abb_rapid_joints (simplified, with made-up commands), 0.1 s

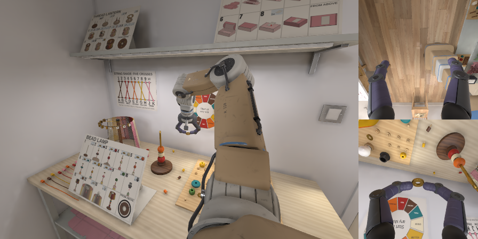R joints -3 132 -26 82 -57 21 77, 263 -752 274, 9 -41 -91, 98 20 0, 19, tips 0 -19 130, 0 17 131. L joints 139 27 -137 75 -84 45 -148, 436 362 296, 0 0 -100, 0 -100 0, 126, tips 0 75 146, 0 -74 147. Torso joints 481. Base. Head -69 19. Camera 56 -89 593, 34 -88 -33, -93 -36 0
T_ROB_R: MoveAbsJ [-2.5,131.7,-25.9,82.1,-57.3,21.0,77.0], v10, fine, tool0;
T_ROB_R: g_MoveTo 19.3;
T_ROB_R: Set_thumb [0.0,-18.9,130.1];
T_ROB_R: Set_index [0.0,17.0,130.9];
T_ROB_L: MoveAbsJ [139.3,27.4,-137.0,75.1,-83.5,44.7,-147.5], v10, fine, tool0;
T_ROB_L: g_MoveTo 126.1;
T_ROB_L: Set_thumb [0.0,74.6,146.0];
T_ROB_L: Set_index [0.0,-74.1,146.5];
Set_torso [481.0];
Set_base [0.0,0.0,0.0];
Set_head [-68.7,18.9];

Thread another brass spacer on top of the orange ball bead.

T_ROB_R: MoveAbsJ [-2.9,131.7,-25.6,81.9,-57.3,21.1,77.1], v20, fine, tool0;
T_ROB_R: g_MoveTo 4.5;
T_ROB_R: Set_thumb [0.0,-14.9,127.9];
T_ROB_R: Set_index [0.0,11.4,128.1];
T_ROB_L: MoveAbsJ [139.1,27.1,-137.1,74.6,-83.5,44.9,-147.7], v20, fine, tool0;
Set_base [5.4,-0.2,0.0];
Set_head [-68.7,19.1];
